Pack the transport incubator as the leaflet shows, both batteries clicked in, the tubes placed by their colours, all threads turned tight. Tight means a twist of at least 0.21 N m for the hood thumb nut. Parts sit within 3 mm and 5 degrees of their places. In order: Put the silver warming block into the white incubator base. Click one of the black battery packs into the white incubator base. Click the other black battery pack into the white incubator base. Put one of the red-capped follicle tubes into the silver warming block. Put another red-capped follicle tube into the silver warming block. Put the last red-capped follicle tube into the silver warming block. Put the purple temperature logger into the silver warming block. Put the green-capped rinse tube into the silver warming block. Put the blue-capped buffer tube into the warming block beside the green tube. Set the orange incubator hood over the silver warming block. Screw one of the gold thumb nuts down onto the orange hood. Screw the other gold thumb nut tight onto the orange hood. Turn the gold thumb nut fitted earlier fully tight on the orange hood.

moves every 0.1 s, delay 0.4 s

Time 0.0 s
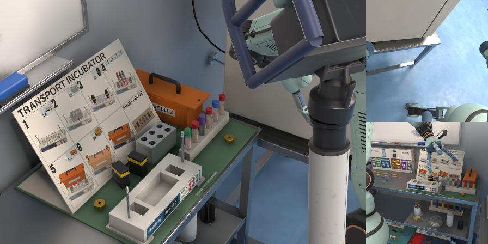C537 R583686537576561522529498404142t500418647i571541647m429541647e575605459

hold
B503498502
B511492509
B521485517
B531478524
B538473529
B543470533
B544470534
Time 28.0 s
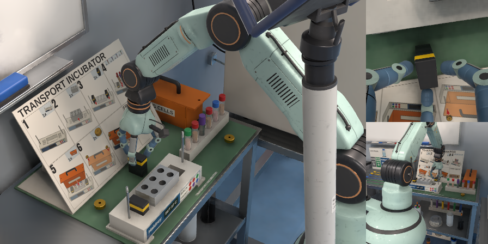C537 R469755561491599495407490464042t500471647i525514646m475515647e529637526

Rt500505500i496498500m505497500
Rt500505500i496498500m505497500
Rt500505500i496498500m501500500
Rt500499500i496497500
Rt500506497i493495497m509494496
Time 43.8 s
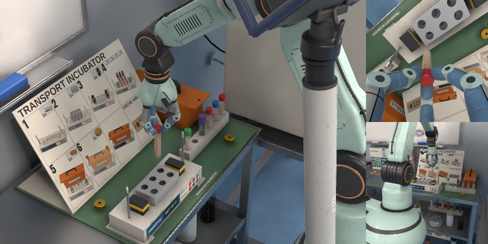C537 R483721543499600502400499506012t500486646i512507646m488507646e550613506

R494513486499494500500t500526483i470480474m533482472
R497510494499497500500t500524486i473481478m530483476
Rt500520488i477483482m527486480
Rm527486481
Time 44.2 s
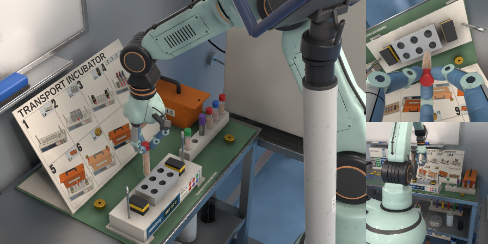C537 R478720527500600501401500489012t500486646i512507646m488507646e549612502

hold
hold
hold
hold
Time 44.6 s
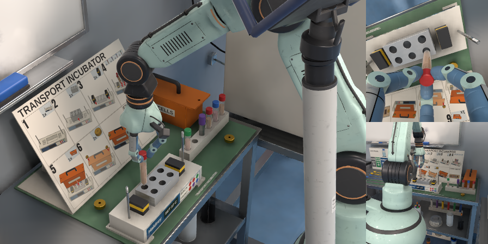C537 R477723525500600500401500485013t500485646i512507646m488507646e547613502

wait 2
R500503501
R500507501
R500508501
R500507500
R500507500
R500509500
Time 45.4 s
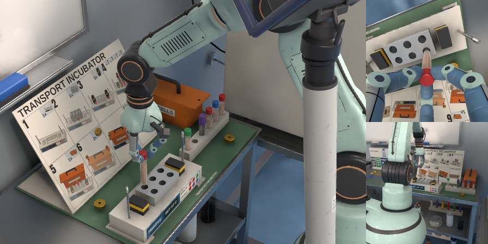C537 R477724525500600500401500485013t500485646i512507646m488507646e547613502

R500514500
R500519500
R500521500
R500519500
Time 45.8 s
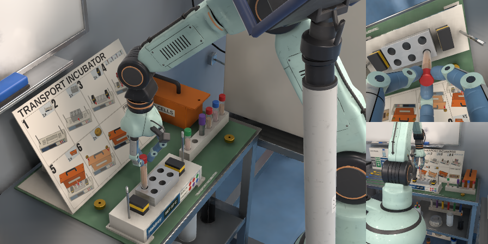C537 R477728525500600500401500485013t500485646i512507646m488507646e544615503

R500514500
R500509500t500516492i482487488m521488487
Rt500506498i493495497m507496497
R500501500t500499500i501500500m499500500
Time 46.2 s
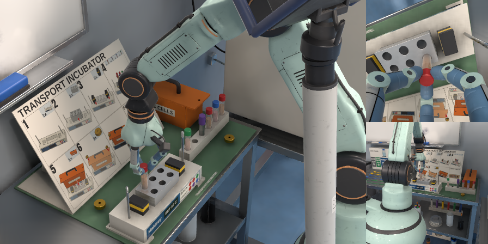C537 R477735525500600500401500485013t500485646i512507646m488507646e541617504

Rt500497500i503501500m498502500
Rt500497499i503502499m497502499
hold
Ri502501500m498501500
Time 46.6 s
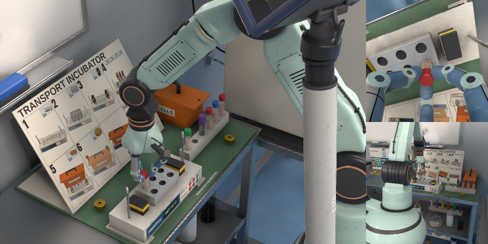C537 R477739525500600500401500485014t500484646i513507647m487507647e539618505

Rt500499500m498501500
Rt500499501i502501501
Rt500499501
Rm499501500
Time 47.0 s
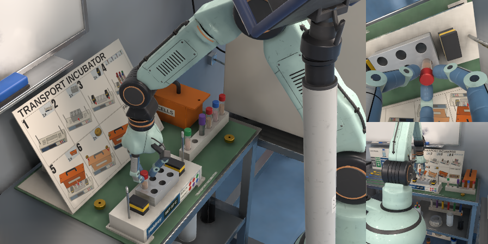C537 R477739525500600500401500485020t500481646i516509646m484509646e539618505

hold
hold
hold
R500490500
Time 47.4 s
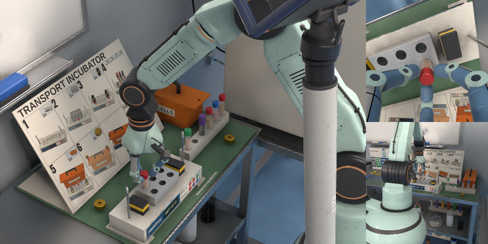C537 R477739525500600500401500485024t500480646i517510646m483510646e539618505

R501479502
R505477513500504500500
R509480526500508500500t500497500i502501500m498501500
R513484537500510499500
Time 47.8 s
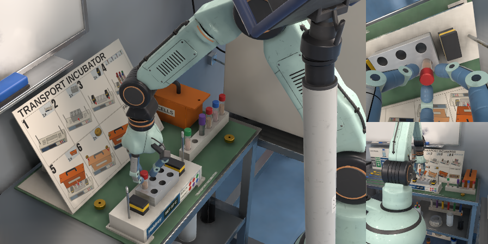C537 R477738525500600500401500485025t500479647i518510647m482510646e540618505

R516487544500511499500t500498500i502501500
R519489547500512499500
R521491548501511499500
R523494547501511499500
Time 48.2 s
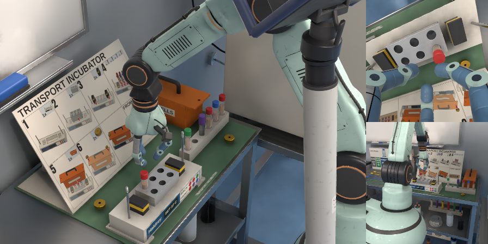C537 R480729533500600500400500493027t500478647i519511647m481511646e544615505

R524496547501511499500
R526498545501511499500
R527500544501511500500
R528502543501511500500
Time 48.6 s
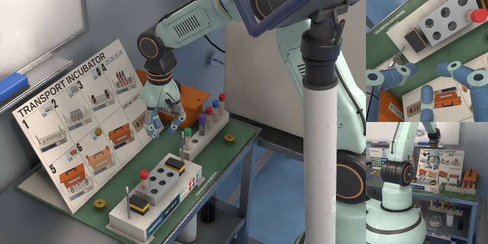C537 R490724556501600500401501512030t500477647i520511647m480511646e549616512

R530503543501512500500
R530505543501512500500
R530507542501511500500
R528511539501511500500
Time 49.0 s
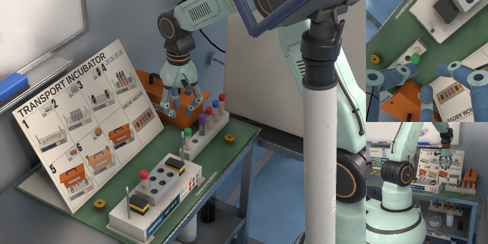C537 R500724573501600500404501526030t500477647i520511647m480511646e551617518

R525513533501511500500
R517516522500508500500
R509517512500504500500
R503512505501502500500
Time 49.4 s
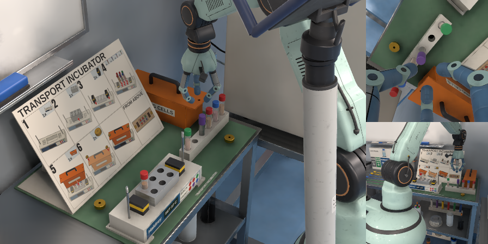C537 R513727592501600500410500543030t500477647i520511647m480511646e553620527

hold
R500500499
hold
hold
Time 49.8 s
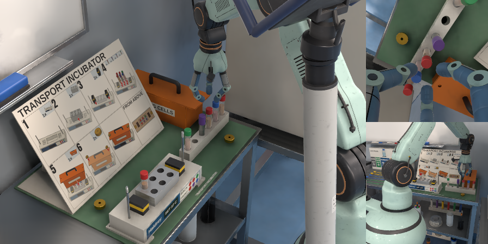C537 R519734600500600500414500552030t500477647i520511647m480511646e554625534

hold
R500506500
R500513500
R500521500
R500525500
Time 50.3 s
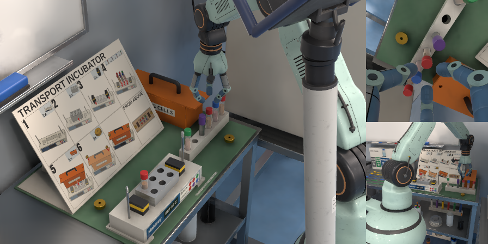C537 R519734600500600501415500552030t500477647i520511647m480511646e554625534

R499520501
R500512500
R500505500
hold
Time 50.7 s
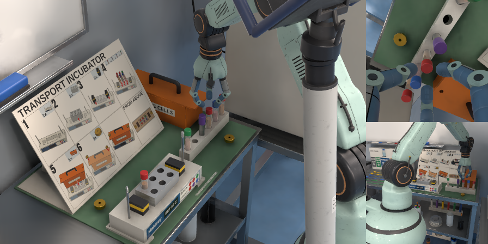C537 R519739600500600500415500552030t500477647i520511647m480511646e553627536

hold
Rt500505500i495498500m504498500
hold
Rt500505500i495497500
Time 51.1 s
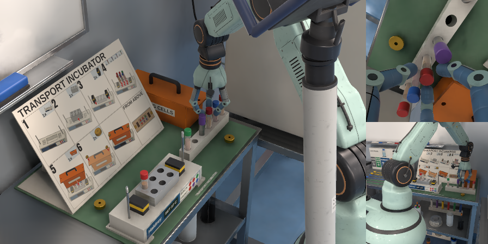C537 R519745600500600501415500552030t500477647i520511647m480511646e552630539

Rt500505500i495497500m504498500
Rt500505500i495497500m504498500
Rt500505500i495497500m504498500
Rt500506497i492495495m507496496
Rt500517490i478487484m521487486
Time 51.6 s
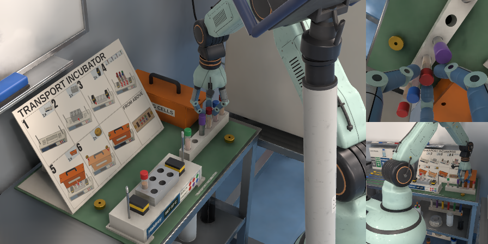C537 R519745600500600501415500552021t500482647i516509647m483510646e552630539

Rt500527482i467481471m533481473
Rt500529480i465480469m535480470
Rt500528481i466481470
hold
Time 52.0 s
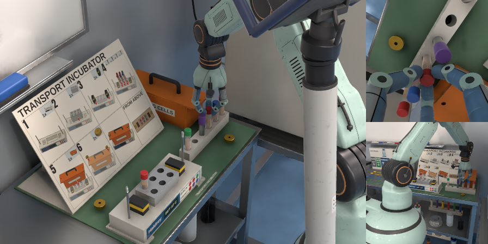C537 R519745600500600501415500552015t500485647i513508648m485509647e552630538

Rt500527482m534479470
hold
hold
R500489500
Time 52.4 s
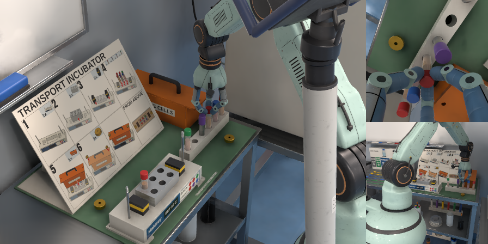C537 R519745600500600501415500552012t500487645i511507646m486509646e552630539

R500477500
R499471501500499500500
R496470501501496500500
R487473499502492502500
R477477494502487503500
R467478486501483504500
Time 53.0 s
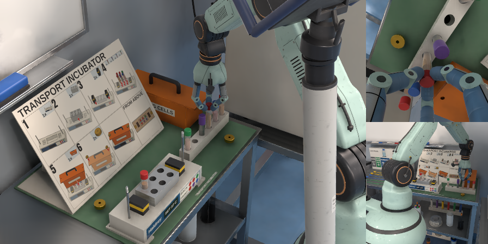C537 R519740600500600501415500552012t500487645i511507646m486509646e553628537

R463479478501480504500
R465482470501477502500
R469486463500473500500
R474490458500470498500
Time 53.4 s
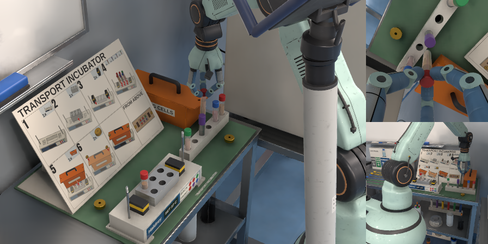C537 R512728599497600503408496538012t500487645i511507646m486509646e553623530

R479493453500468497500
R485496451500467497500i467482471m534479469
R488497450500466497500
R491498449500466497500
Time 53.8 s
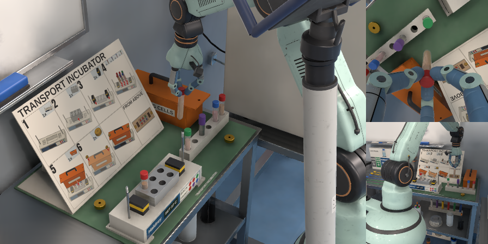C537 R499721587494600503401494508012t500487645i511507646m486509646e551620524

R493498448499466498500
R494498449499467498500
R494498450499466498500
R494499450499465499500
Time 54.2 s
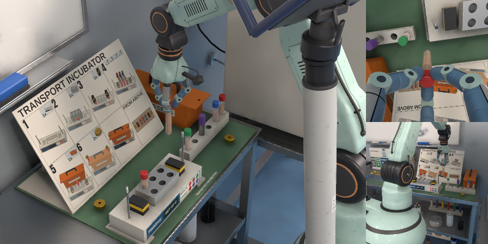C537 R491719566498600501409498459012t500487645i511507646m486509646e551615514

R493500449499464499500
R491503456499467500500
R489507466499472500500
R491511478499480501500
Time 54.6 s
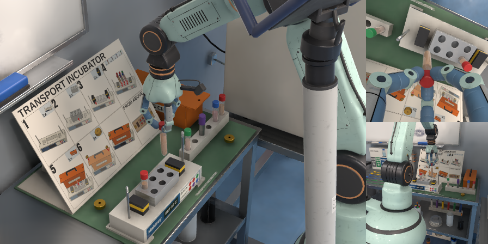C537 R488718543500600501441501419012t500487645i511507646m486509646e553611505

R494514489499489501500
R498510496499495501500
hold
R500500500
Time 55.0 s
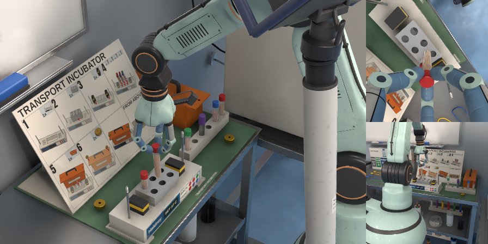C537 R485719524501600501487501401012t500487645i511507646m486509646e554610500

hold
R500501500t499527482i466483472m534478469
R500504500
R500507500
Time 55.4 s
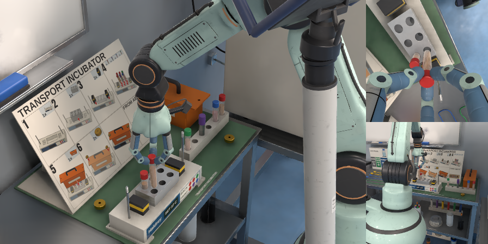C537 R483723521499600500498500400012t500487645i511507646m486509646e552611500

R500508500
R500508500
R500508500
R500509500
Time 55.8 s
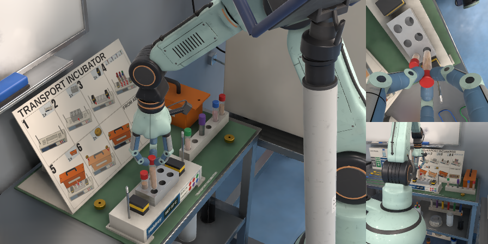C537 R483724521499600500498500400012t500487645i511507646m486508646e551611500

R500513500
R500518500
R500521500
R500520500
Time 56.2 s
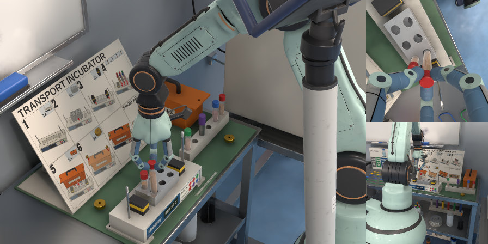C537 R483728521500600500498500400012t500487645i510507645m485508646e549612501

R500515500
R500509500t499521488i474486481m528483479
R500504500t500507497i490495495m511494495
Rt500499500i501500500m499500500
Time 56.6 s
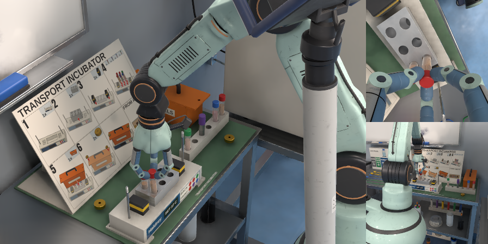C537 R483736521500600500498500400012t500487645i510507645m485508646e546614502

Rt500497500i502501500m498501500
Rt500497499i503502499m497502499
hold
Rm499501500
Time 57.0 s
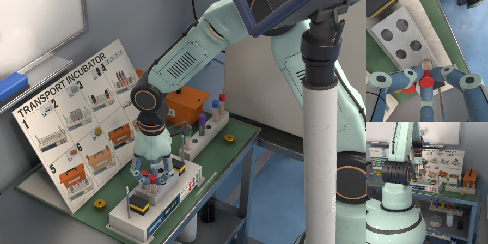C537 R483739521500600500498500400015t500485646i511508646m484508646e543616503

Rt500498501i503501501m501500501
Rt500498501i503501501m501500501
Rt500497501i503501501
hold
Ri502500500
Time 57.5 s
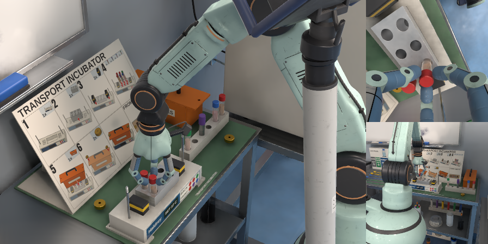C537 R483739521499600500498500400021t500482645i514510645m482510646e543616503

hold
R500499500i501500500m499500500
R500490500
R501480502
R506477511500503500500
R511479522500506500500t500498500i502501500m498501500
R515481534500508500500
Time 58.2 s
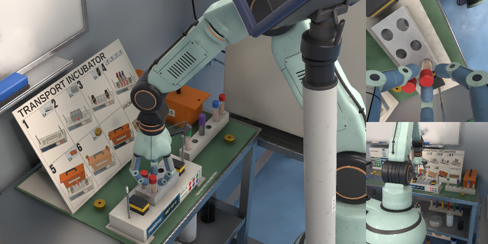C537 R483739521499600500498500400025t500479646i518510646m482510647e543616503

R519484541500509499500m499501500
R521487545500510499500
R521491545501509499500
R522494546501509499500
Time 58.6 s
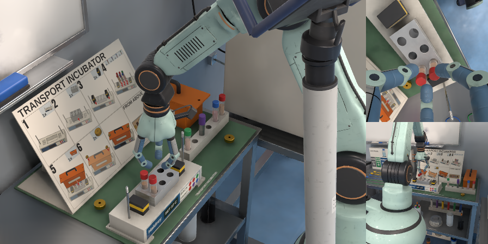C537 R486729528499600500492500400027t500478646i519511646m481511647e549612503

R522496546501509499500
R522498547501509499500
R522499547501509499500
R523500547500509499500
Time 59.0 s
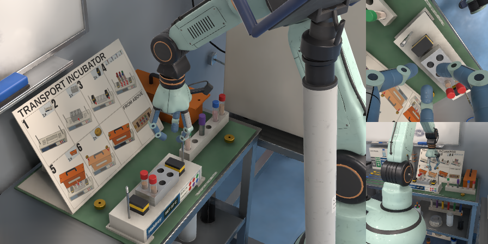C537 R495724547500600500478500403029t500477646i520511646m480511647e554611507

R523501547500509499500
R522502545501509499500
R523503546501509499500
R523504546501509500500
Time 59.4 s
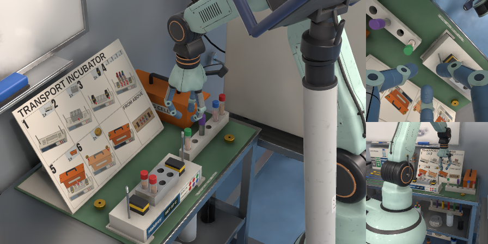C537 R505723568501600500464500407029t500477646i520511646m480511647e555613513

R523505546501509500500
R523507546501510500500
R522508544501510500500
R521511542501509500500
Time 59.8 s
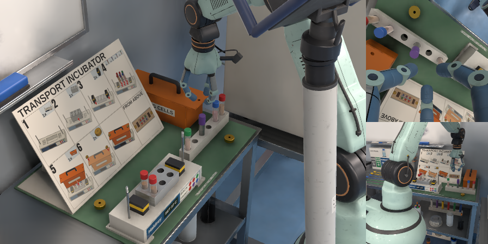C537 R517724590501600499451500413029t500477646i520511646m480511647e556619526

R518514535501508501500
R512516522501506501500
R506517512501504500500
R502511505
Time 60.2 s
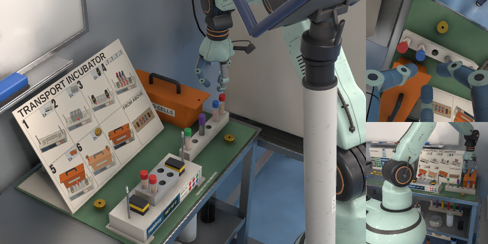C537 R525727608501600500440500420029t500477646i520511646m480511647e556625535

hold
hold
hold
R499506500
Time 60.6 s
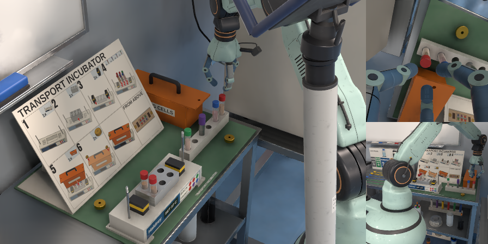C537 R530734617500600500434500425029t500477646i520511646m480511647e557632544

R499513500
R500520500
R500523500
R500520500
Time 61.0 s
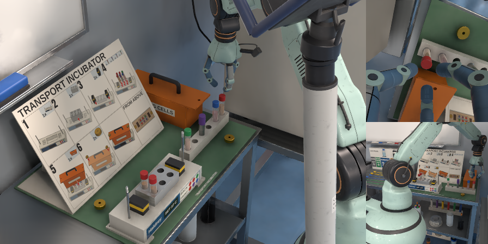C537 R530734617500600500434500425029t500477646i520511646m480511647e557632544

R500513500
R500505500
hold
hold
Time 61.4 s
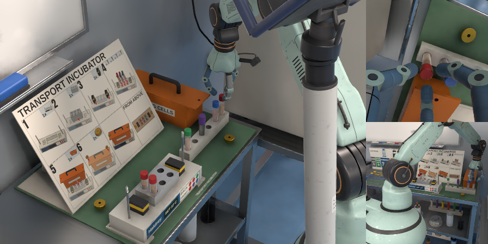C537 R530743617500600500434500425029t500477646i520511646m480511647e556635546

Rt500505500i497498500m504498500
hold
Rt500505500i497498500m505498500
Rt500505500i496498500m505497500
Rt500505500m505497500
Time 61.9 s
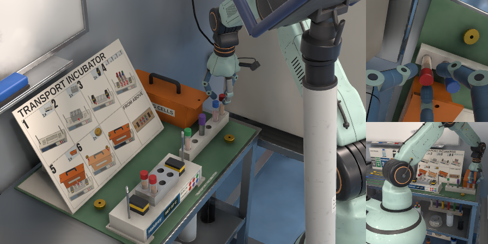C537 R530745617500600500434500425028t500478647i519511646m481511647e556636547

Rt500505500i496498500m505497500
Rt500505497i494497497m507496496
Rt500516491i480488487m521487486
Rt500526482i468482474m532481472
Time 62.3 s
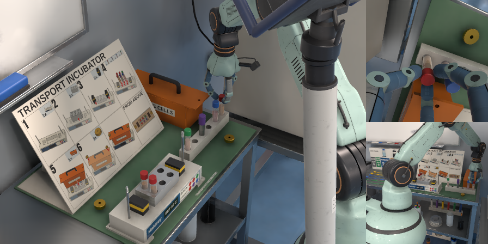C537 R530745617500600500434500425017t500484647i516509646m486508647e556636547

Rt500529480i465480470m535479468
Rt500528481i466481471
hold
hold
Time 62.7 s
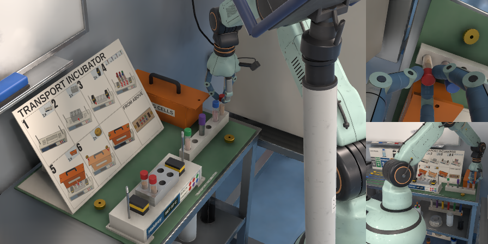C537 R530745617500600500434500425013t500487646i514508646m488507646e556636547

R500489500
R500477500
R498469500501500500500
R495465500502499500500
R488461500503498501500
R481459498504497501500
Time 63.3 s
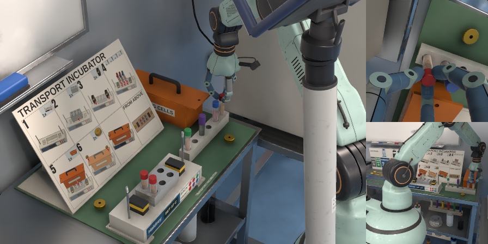C537 R530744617500600500434500425012t500487645i514508645m488507646e556636547

R477462490503496501500
R474467480502495501500
R474475470500495500500
R475483462498496499500
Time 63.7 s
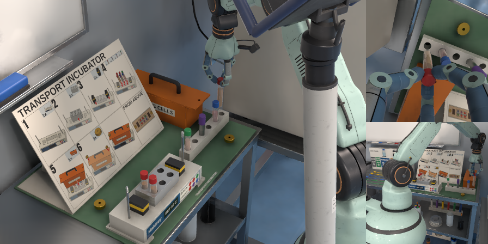C537 R526726617499600504435503424012t500487645i514508645m488507646e557628539

R476490457497496499500
R478494455496496499500
R479497454497496499500
R480500454497496499500
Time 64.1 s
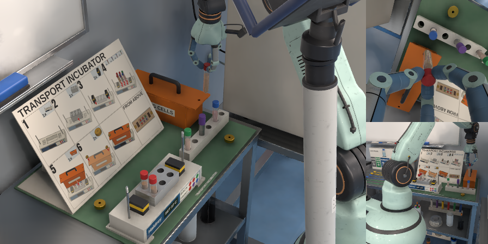C537 R516714609498600507440504420012t500487645i514508645m489507646e556623532

R481501454497496500500
R480502454498496500500
R480503454499495500500
R480504454498495500500
